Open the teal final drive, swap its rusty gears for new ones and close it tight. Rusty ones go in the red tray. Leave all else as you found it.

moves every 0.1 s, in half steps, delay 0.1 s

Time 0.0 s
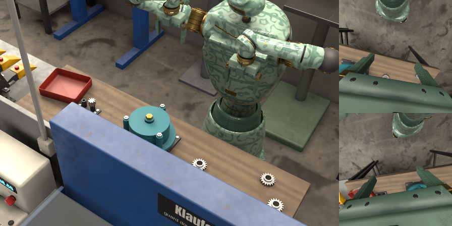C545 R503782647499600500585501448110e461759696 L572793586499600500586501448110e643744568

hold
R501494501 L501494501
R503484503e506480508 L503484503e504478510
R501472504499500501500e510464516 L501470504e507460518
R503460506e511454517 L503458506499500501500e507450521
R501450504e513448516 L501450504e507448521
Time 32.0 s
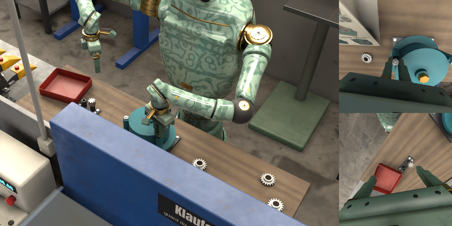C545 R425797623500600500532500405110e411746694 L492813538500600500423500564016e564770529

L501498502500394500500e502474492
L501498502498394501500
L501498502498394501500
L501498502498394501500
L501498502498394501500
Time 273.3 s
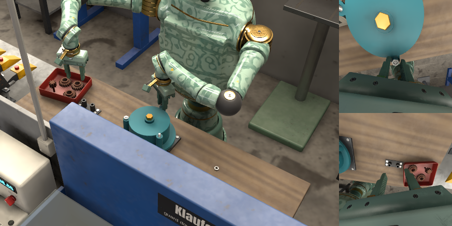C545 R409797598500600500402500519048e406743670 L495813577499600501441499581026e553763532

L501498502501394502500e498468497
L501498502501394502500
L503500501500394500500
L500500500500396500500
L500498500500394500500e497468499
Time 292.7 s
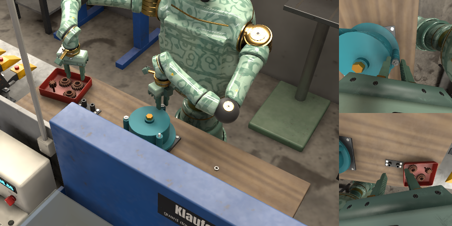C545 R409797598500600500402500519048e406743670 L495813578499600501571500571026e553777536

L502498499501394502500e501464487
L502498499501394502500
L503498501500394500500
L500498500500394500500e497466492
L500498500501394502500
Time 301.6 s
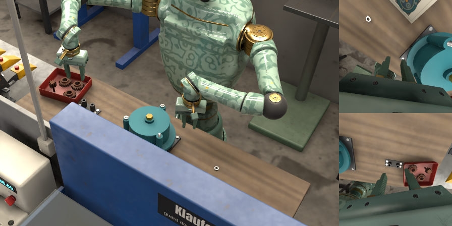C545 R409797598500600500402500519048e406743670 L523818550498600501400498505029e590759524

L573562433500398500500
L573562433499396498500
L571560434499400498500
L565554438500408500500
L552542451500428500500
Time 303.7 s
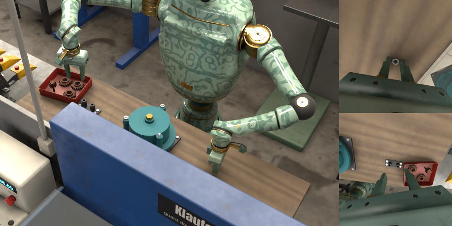C545 R409797598500600500402500519048e406743670 L549848525499600501460501408026e618768532

hold
hold
hold
hold
hold
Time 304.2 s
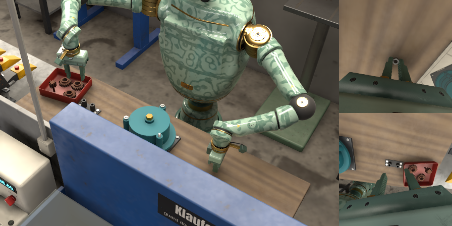C545 R409797598500600500402500519048e406743670 L549848525499600501460501408016e618768532

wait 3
L501472502
L501442502498500501500
L501422502
L500412500
L498408501
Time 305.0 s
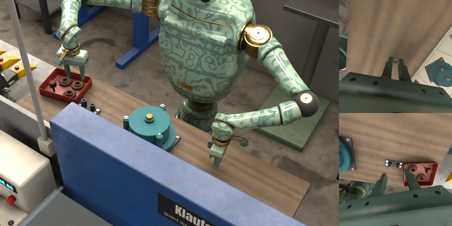C545 R409797598500600500402500519048e406743670 L549837525498600500460499408016e620763533

L497408502502498499500
L488408503502486499500
L474412508502468499500
L452438510502442499500
L431466515500420500500
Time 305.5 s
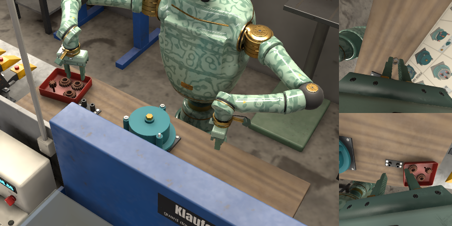C545 R409797598500600500402500519048e406743670 L546812526498600501471500404016e620753531

L416482517500404500500
L410486519500394500500
L409488522500390500500
L409490522500388500500
L408490520500388500500
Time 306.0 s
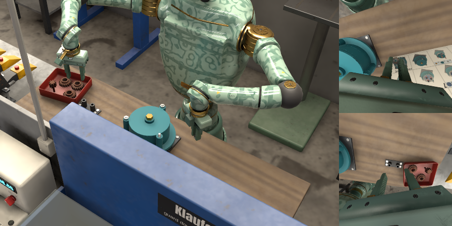C545 R409797598500600500402500519048e406743670 L524807531499600501558501418016e597745524

L408490520500388500500
L410488519499392503500
L415490520499398503500
L433492515499418503500
L454494511501444502500
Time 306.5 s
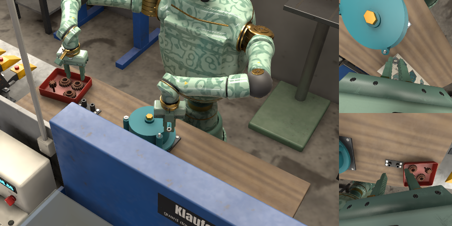C545 R409797598500600500402500519048e406743670 L499804537499600501600501507016e570735526

L477496505501470502500
L494498502
hold
hold
L500522500
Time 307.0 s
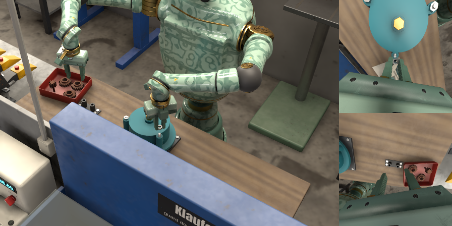C545 R409797598500600500402500519048e406743670 L493803538499600501594501533016e564732528

L499542498
L501542497
L502530499
hold
L501504502
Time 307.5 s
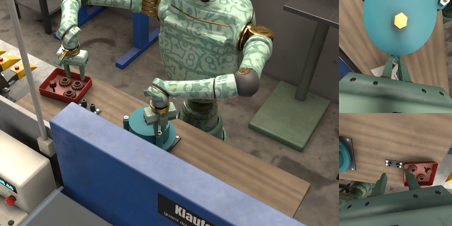C545 R409797598500600500402500519048e406743670 L492812538499600501594501533016e563737527

hold
hold
L500502500
L500504500499508498500
L500504500497544499500
L500504500498584501500
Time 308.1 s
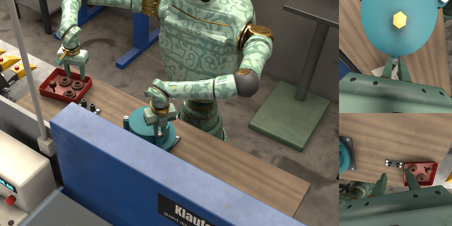C545 R409797598500600500402500519048e406743670 L492812538499600501596501526016e563737527

L500504500500602500500
L502504499500606500500
L502504499500608500500
L502504499500608500500
L502504499500606500500
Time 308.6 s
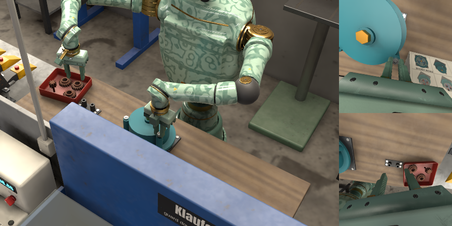C545 R409797598500600500402500519048e406743670 L492812538499600501577501436016e564745526

L502504499500606500500
L502504499500606500500
L502504499500606500500
L502504499500606500500
L502504499498608501500
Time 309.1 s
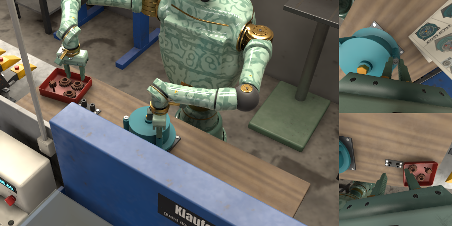C545 R409797598500600500402500519048e406743670 L492812538499600501489501401016e565752526

L502504499498608501500
L502506499500606500500
L501506497500606500500e501538504
L501506497498606501500
L501506497498606501500
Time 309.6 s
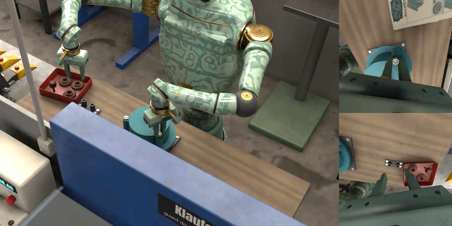C545 R409797598500600500402500519048e406743670 L492812538499600501410499456016e565760527

L501506497500608500500
L501506497498608501500
L501506497498606501500
L501506497498606501500e495536511
L499506498498606501500
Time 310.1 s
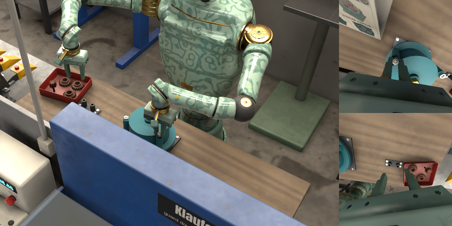C545 R409797598500600500402500519048e406744670 L493812538499600501415498552016e565767528

L498506497498606501500
L498506497500608500500
L498504497498608501500e493536514
L498504497498606501500
L496504498498606501500
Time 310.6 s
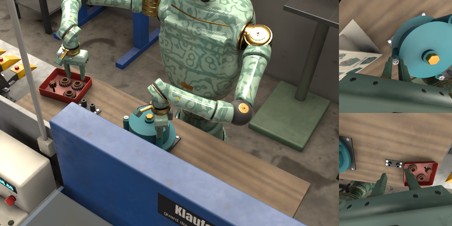C545 R409797598500600500402500519048e406744670 L493812538499600501498499600016e563775531

L496504498498600501510
L496504498498562501500
L500502500500514500500e497514507
L501500502500458500500
L501500502500416500500
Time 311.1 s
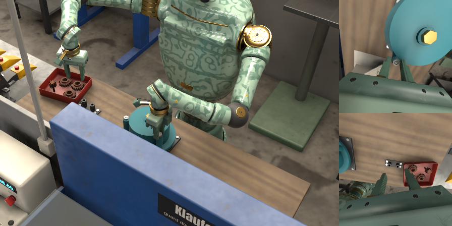C545 R408797598500600500402500519048e406744670 L492813538499600501547499588026e562781534

L502498499500398500500
L502498499501394502500e510474486
L501498502501394502500
L501498502500394500500
L501498502500394500500e504474492
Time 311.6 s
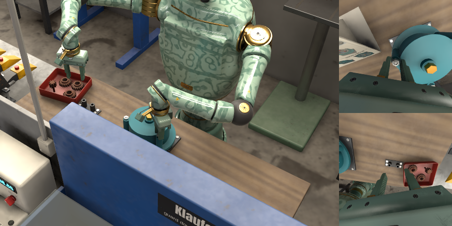C545 R409797598500600500402500519048e406744670 L492813538499600501454498589026e564774530

L503500501500394500500
L503500501500394500500
L500498500500394500500
L500498500500394500500
L501498502501394502500e503478493
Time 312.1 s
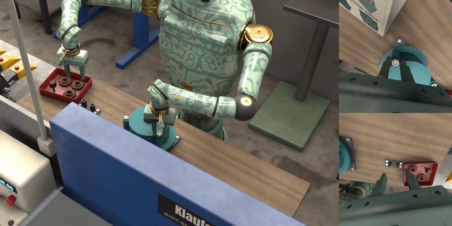C545 R409797598500600500402500519048e406743670 L492813537499600501400499508026e565766528

L501498502501394502500
L500500500502394499500
L500498500502394499500
L501498502500394500500
L503498501500394500500
